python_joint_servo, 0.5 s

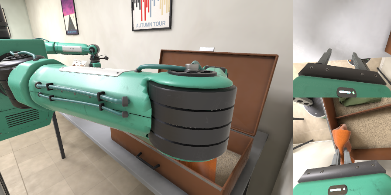R joints 98 79 -103 99 -85 97 -69, 477 -532 1021, -21 0 -98, 98 -1 -21, 12. L joints 104 59 -104 104 -83 87 29, 573 339 1072, 0 0 -100, -26 -96 0, 70. Torso joints 689. Base. Camera -2 -731 1345, 67 65 -35, 69 -72 -1
right.servo_j([1.715, 1.380, -1.795, 1.735, -1.486, 1.686, -1.207])
right.gripper.move(0.012)
left.servo_j([1.819, 1.024, -1.808, 1.810, -1.456, 1.512, 0.501])
left.gripper.move(0.070)
torso.move(0.689)
base.move(0.000, 0.000, 0.000)

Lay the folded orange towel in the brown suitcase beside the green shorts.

right.servo_j([1.675, 1.255, -1.790, 1.568, -1.461, 1.687, -1.252])
right.gripper.move(0.007)
